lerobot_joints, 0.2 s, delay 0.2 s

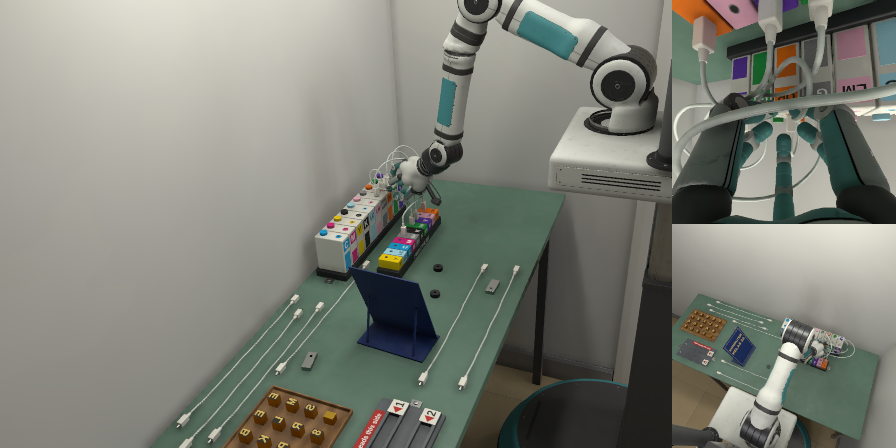R joints 3 55 115 20 -41 -40, 658 -91 946, 72 -27 -64, 69 37 62, 31, tips 0 -23 147, 21 -7 147, 14 19 146, -14 19 146, -20 -7 146. Torso joints 866. Base. Camera -80 1467 1775, 46 -75 -48, -87 -48 -10
{"j1.pos": 3.3, "j2.pos": 55.4, "j3.pos": 115.2, "j4.pos": 20.3, "j5.pos": -41.3, "j6.pos": -40.2, "grip.pos": 19, "thumb_x.pos": 0.0, "thumb_y.pos": -22.7, "thumb_z.pos": 146.8, "index_x.pos": 21.1, "index_y.pos": -6.9, "index_z.pos": 147.0, "middle_x.pos": 14.0, "middle_y.pos": 19.1, "middle_z.pos": 146.1, "ring_x.pos": -14.0, "ring_y.pos": 18.9, "ring_z.pos": 146.1, "little_x.pos": -20.5, "little_y.pos": -6.5, "little_z.pos": 146.4, "t1.pos": 865.7, "forward.pos": 0.0, "left.pos": 0.0, "turn_left.pos": 0.0}

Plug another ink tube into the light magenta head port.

{"j1.pos": -0.2, "j2.pos": 50.3, "j3.pos": 122.0, "j4.pos": 23.6, "j5.pos": -43.0, "j6.pos": -40.0, "grip.pos": 18, "thumb_x.pos": 0.0, "thumb_y.pos": -21.7, "thumb_z.pos": 146.5, "index_x.pos": 21.2, "index_y.pos": -6.9, "index_z.pos": 146.9, "middle_x.pos": 12.7, "middle_y.pos": 18.5, "middle_z.pos": 146.2, "ring_x.pos": -13.6, "ring_y.pos": 18.2, "ring_z.pos": 146.3, "little_x.pos": -20.8, "little_y.pos": -6.5, "little_z.pos": 146.4, "t1.pos": 865.7, "forward.pos": -0.1, "left.pos": 0.0, "turn_left.pos": 0.0}
